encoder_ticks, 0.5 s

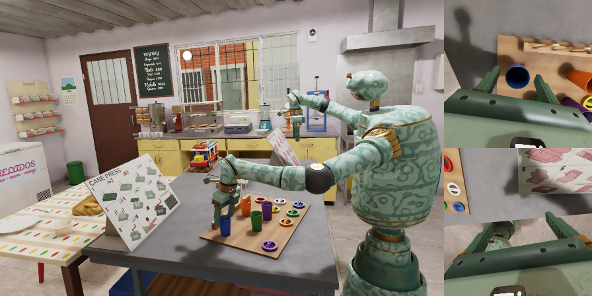R joints 121 42 -89 109 155 -124 97, 431 -174 1130, -1 0 -100, 26 -97 0, 110. L joints 80 55 -64 66 109 -99 23, 599 458 940, 20 -7 -98, -26 -97 1, 72. Torso joints 302. Base. Camera 200 1304 1413, 41 -89 -21, -91 -40 -7
3428,2524,1038,3288,3815,635,3157,110,2953,2673,1322,2795,3283,919,2311,72,302,0,0,2048

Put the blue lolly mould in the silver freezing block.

3429,2524,1038,3288,3815,635,3157,110,2932,2673,1323,2796,3265,948,2299,72,302,0,0,2048
